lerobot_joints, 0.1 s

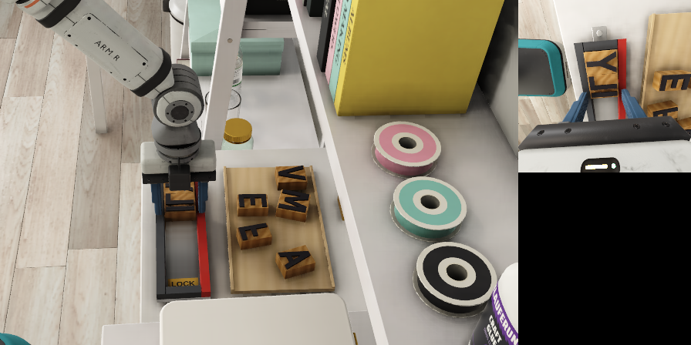R joints -12 34 105 0 40 -85, 576 107 42, 1 0 -100, 99 12 1, 59. Torso joints 380. Camera 654 -685 893, 4 72 -70, 100 0 6
{"j1.pos": -11.8, "j2.pos": 33.9, "j3.pos": 105.3, "j4.pos": -0.4, "j5.pos": 40.2, "j6.pos": -84.8, "grip.pos": 53, "t1.pos": 380.3}

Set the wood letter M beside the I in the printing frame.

{"j1.pos": -11.7, "j2.pos": 34.9, "j3.pos": 100.2, "j4.pos": -0.4, "j5.pos": 44.5, "j6.pos": -83.2, "grip.pos": 53, "t1.pos": 380.3}
